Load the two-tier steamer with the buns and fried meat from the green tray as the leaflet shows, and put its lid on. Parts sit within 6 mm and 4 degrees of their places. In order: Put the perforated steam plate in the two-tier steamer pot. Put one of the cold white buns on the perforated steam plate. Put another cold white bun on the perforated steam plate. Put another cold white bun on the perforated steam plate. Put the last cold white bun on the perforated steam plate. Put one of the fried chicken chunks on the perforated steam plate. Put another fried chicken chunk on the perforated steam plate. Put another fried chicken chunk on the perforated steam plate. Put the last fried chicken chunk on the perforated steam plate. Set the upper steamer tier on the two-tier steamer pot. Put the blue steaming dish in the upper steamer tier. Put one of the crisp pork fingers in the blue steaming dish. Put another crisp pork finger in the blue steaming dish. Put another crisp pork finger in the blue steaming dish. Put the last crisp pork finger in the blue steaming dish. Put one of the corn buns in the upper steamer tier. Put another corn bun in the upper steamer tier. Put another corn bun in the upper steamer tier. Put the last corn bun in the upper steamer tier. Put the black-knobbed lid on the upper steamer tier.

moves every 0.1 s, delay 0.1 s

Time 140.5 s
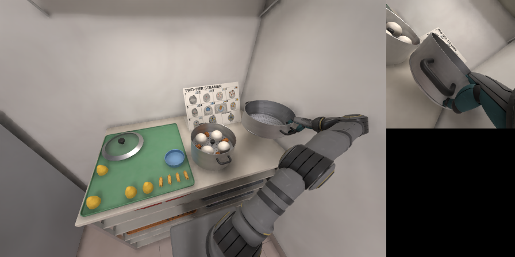C540 R618603370490595528461470587000t511532604i517540604m504544605e568568296

R500489500
hold
hold
Rt510536478i498480488
hold
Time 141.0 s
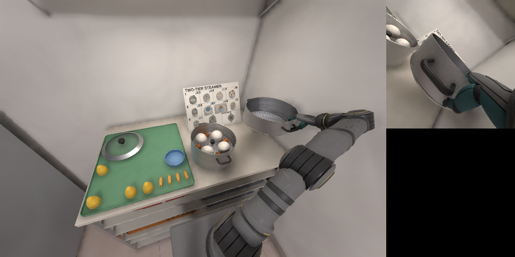C540 R618600370490595529461470587000t511532604i517540604m504544605e568569296

R498498500
R494498499
R489498498
R481498495503499502500
R475498493503499503500
